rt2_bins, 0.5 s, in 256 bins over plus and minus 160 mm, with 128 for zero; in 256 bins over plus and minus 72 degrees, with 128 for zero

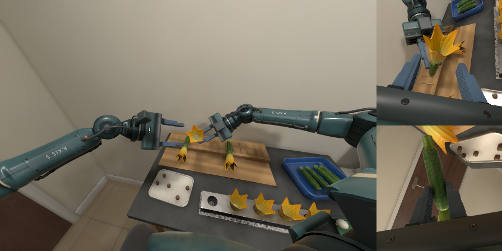R 472 -198 172, 13 86 -50, -84 -17 -52, 22. L 430 -102 254, -1 -93 -37, -72 27 -64, 56. Base. Head -18 37. Camera 112 -27 537, 76 -25 -60, -31 -95 0

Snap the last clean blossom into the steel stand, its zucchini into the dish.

0 128 128 128 128 128 128 216 126 92 118 128 131 126 125 128 128 128 128 128
